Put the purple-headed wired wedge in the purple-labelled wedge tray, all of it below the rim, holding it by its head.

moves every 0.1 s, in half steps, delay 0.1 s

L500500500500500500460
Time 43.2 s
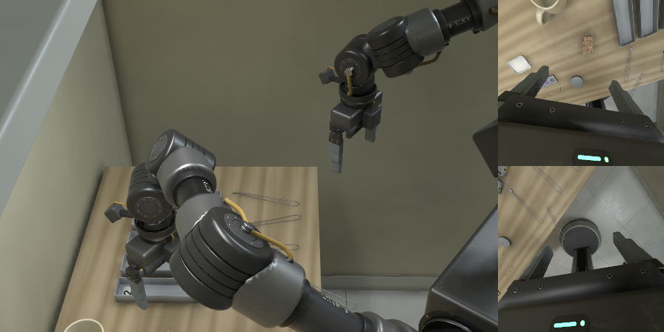C539 R539727533500600500563500578110e607642536 L451741464500600500563500578110e481665409

L507504507500508500460
L520512518500518500460
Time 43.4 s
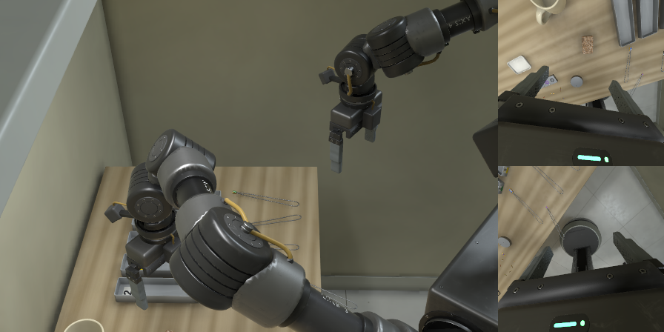C539 R539727533500600500563500578110e607642536 L451741464500600500563500577110e481665409

L538524536500538500460
L552534550500560500460
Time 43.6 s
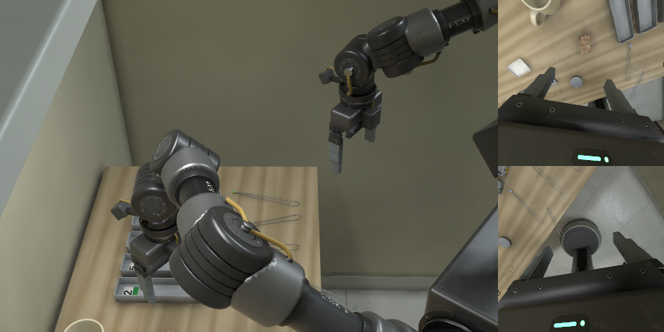C539 R538727533500600500563500578110e607642536 L453743466500600500569500572082e481665409

L561540557500578500460
L561540559500584500464
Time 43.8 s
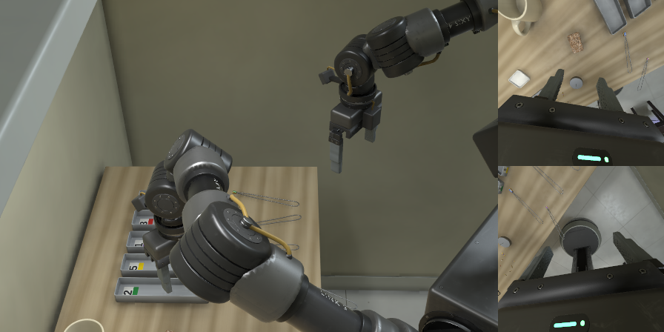C539 R539727533500600500563500578110e607642536 L459746472500600500584500554053e481666412

L559538556500586500500e497514543
L554534552500584500500e499512544
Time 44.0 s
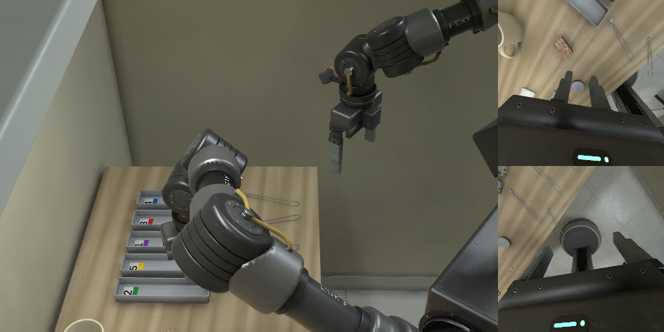C539 R539727533500600500563500578110e606642536 L465751478500600500597500526025e481667417

L552534548500584498500e505508544
L550534549500584498500e513502547
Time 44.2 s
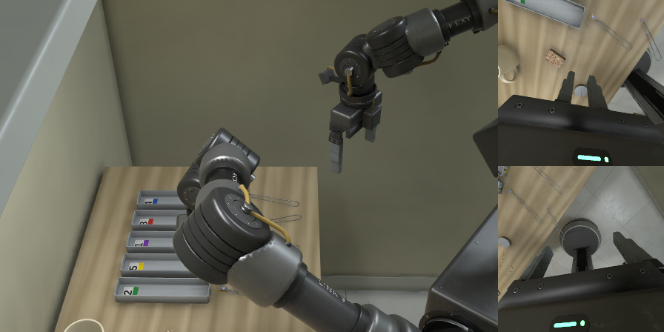C539 R538727533500600500563500578110e606642536 L470754483500600499600500496024e481668421

L550534547502584500500e515502547
L550530547502584500500
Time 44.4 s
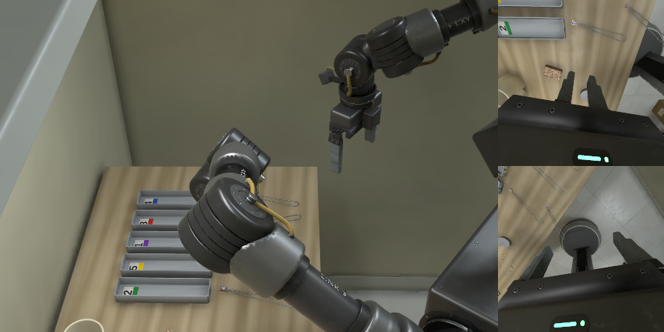C539 R538727533500600500563500578110e606642536 L475758488500600499594500467024e482668426

L547530545500584500500
L548532547500586500500
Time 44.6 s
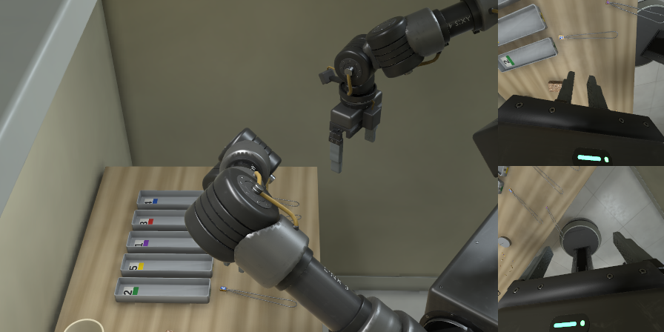C539 R539727533500600500563500578110e606642536 L480761492500600500581500441024e484668431

L548534547500586500500
L550532547502584500500e526504553
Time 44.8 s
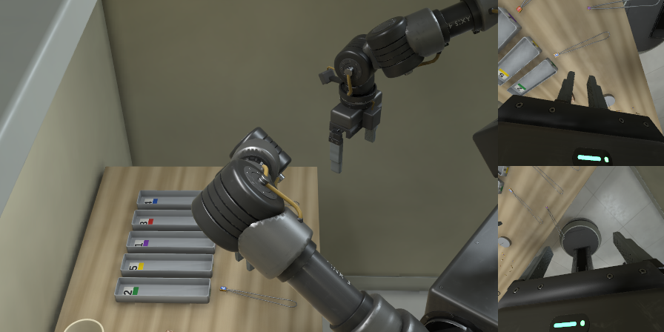C539 R538727533500600500563500578110e607642536 L485764497500600499559500419024e486669437

L550534549502584500500e524510556
L552536550500584500500e519524558
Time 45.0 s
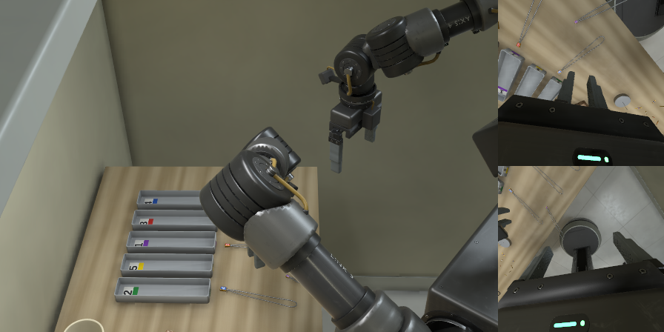C539 R538727533500600500563500578110e606642536 L490768502500600500532500405024e488670443

L554544550500584498500
L554554552500584500500
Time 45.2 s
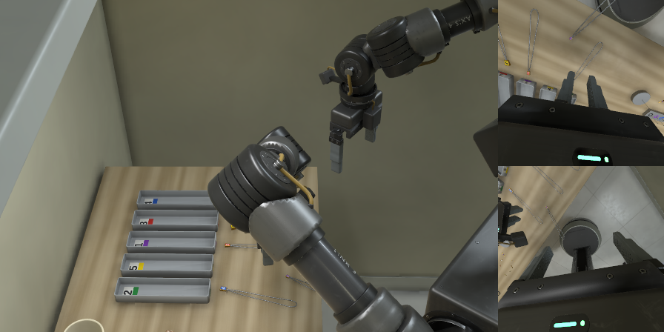C539 R539727533500600500563500578110e606642536 L496771507500600499503499400024e491672449

L547560545502578500500
L538562536502566500500
